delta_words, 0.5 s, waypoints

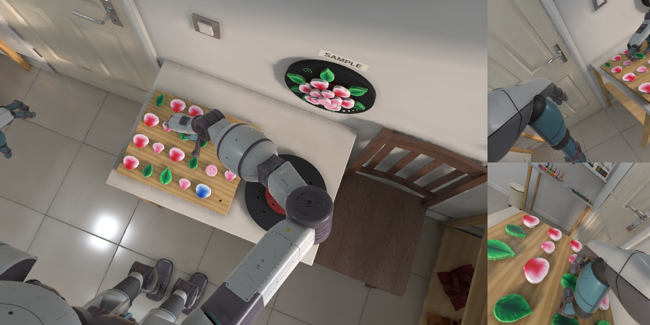R -211 1388 431, 0 100 0, -87 0 49, 20, tips 24 29 133, 25 86 135, 8 54 90. L -701 1176 370, 0 100 1, -36 1 -93, 119, tips 22 14 152, 30 -130 154, 6 -130 154. Base. Camera 1412, 0 97 23, 100 0 0

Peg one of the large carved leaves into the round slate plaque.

R right 1 up 24 close 14t500507498i501492497m500500492 L right 0
